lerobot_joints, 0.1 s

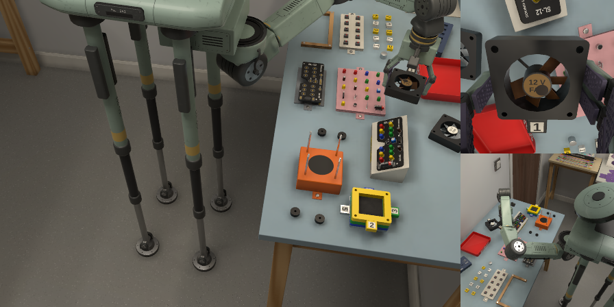R joints -52 109 67 100 66 108 48, 676 -12 128, 0 -1 -100, -97 23 0, 89. Torso joints 549. Base. Camera 443 -1081 1025, -15 63 -77, 98 22 0
{"j1.pos": -52.4, "j2.pos": 108.9, "j3.pos": 66.7, "j4.pos": 99.5, "j5.pos": 65.8, "j6.pos": 108.2, "j7.pos": 48.4, "grip.pos": 74, "t1.pos": 548.7, "forward.pos": 0.0, "left.pos": 0.0, "turn_left.pos": 0.0}

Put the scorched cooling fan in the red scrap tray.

{"j1.pos": -54.3, "j2.pos": 108.3, "j3.pos": 70.4, "j4.pos": 92.5, "j5.pos": 69.9, "j6.pos": 107.7, "j7.pos": 79.5, "grip.pos": 68, "t1.pos": 548.5, "forward.pos": 0.0, "left.pos": -0.2, "turn_left.pos": 0.0}
